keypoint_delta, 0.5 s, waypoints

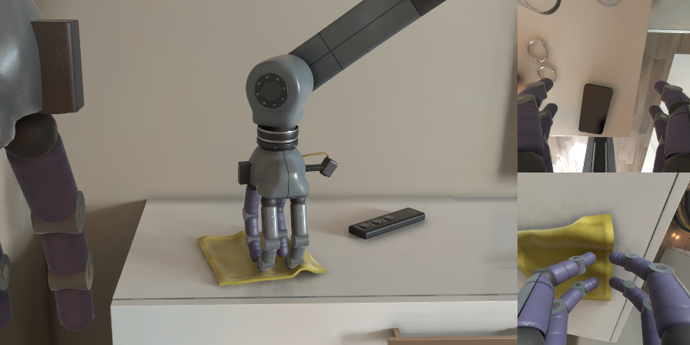R 27 408 897, -1 100 5, 29 5 -96, 19, tips 22 -21 175, 22 18 175, -22 18 175, -22 -18 175. L -115 169 219, 0 100 0, -5 0 100, 151, tips 22 88 176, 22 -88 176, -22 -88 176, -22 88 176. Camera 444, 0 29 96, 100 -1 0

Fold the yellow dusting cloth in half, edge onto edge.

R501522500498499505502500493t500498501i500505501m500505501r500495501 L500500500
